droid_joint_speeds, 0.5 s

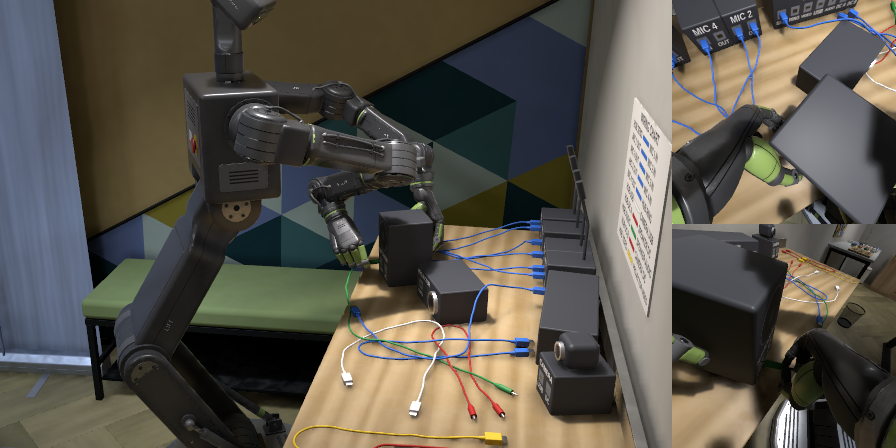R joints 75 -2 -120 102 -109 110 42, 331 -63 28, 40 -9 -91, -19 -98 2, 0, tips 15 41 104, 19 56 107, 7 43 67, -10 42 58, -22 40 53. L joints 84 12 -110 73 -70 48 -152, 457 -57 75, -59 -13 -80, -71 55 43, 67, tips 15 -4 124, 24 -87 125, 6 -84 126, -10 -40 66, -21 -39 60. Torso joints 460. Base. Camera -277 -1715 794, 29 89 -35, 95 -31 0

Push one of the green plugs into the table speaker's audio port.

[-0.05, 0.02, 0.02, 0.04, -0.09, 0.05, -0.02, 0.93, 0.001, -0.017, 0.006, -0.002, 0.017, 0.005, 0.000, 0.000, 0.008, 0.000, -0.001, 0.006, -0.001, -0.001, 0.005, -0.01, -0.03, 0.02, -0.08, 0.03, 0.04, -0.06, 0.39, 0.000, 0.000, 0.000, 0.001, -0.010, 0.003, 0.000, -0.024, 0.002, 0.000, 0.000, 0.000, 0.000, 0.000, 0.000, 0.001, 0.000, 0.000, 0.000]
